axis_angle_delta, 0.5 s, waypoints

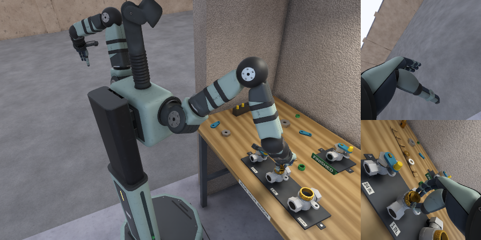R 316 -502 89, 4 4 -100, 100 -8 3, 25, tips 12 21 104, 20 59 105, 5 56 105, -8 36 46. L 74 629 319, 0 3 -100, -31 -95 -3, 81, tips 13 10 103, 18 -89 104, 3 -89 105, -11 -90 102. Base. Camera -384 -748 810, 52 63 -58, 74 -67 -7

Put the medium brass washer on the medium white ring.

right position: 0.0 0.0 0.0; gripper: 4.0; thumb: 0.1 -0.7 0.0; index: 0.0 0.6 0.0; middle: 0.0 1.0 0.0; ring: 0.0 -0.2 0.6
left position: 0.0 0.0 0.0; rotation: -0.68 -0.73 -0.01 0.1
base: 0.0 0.0 0.0
